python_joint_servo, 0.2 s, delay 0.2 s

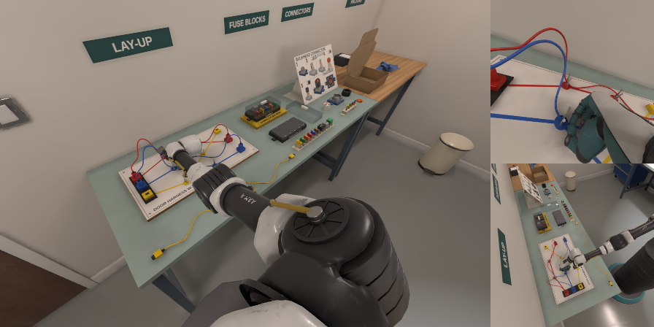R joints 51 14 28 14 -40 16, 674 -375 11, 11 24 -97, 90 -44 0, 0, tips 18 38 107, 19 52 108, 7 44 67, -10 42 59, -21 41 53. Torso joints 435. Base. Head -52 45. Camera 44 -68 680, 43 -55 -72, -79 -62 0
arm.servo_j([0.889, 0.238, 0.483, 0.244, -0.698, 0.278])
arm.gripper.move(0.000)
arm.move_thumb(0.018, 0.038, 0.107)
arm.move_index(0.019, 0.052, 0.108)
arm.move_middle(0.007, 0.044, 0.067)
arm.move_ring(-0.010, 0.042, 0.059)
arm.move_little(-0.021, 0.041, 0.053)
torso.move(0.435)
base.move(0.000, 0.000, 0.000)
head.move(-0.908, 0.793)

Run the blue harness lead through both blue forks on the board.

arm.gripper.move(0.026)
arm.move_thumb(0.017, 0.018, 0.108)
arm.move_index(0.017, 0.075, 0.108)
arm.move_middle(0.006, 0.043, 0.075)
arm.move_ring(-0.010, 0.041, 0.065)
arm.move_little(-0.021, 0.040, 0.058)
head.move(-0.905, 0.793)
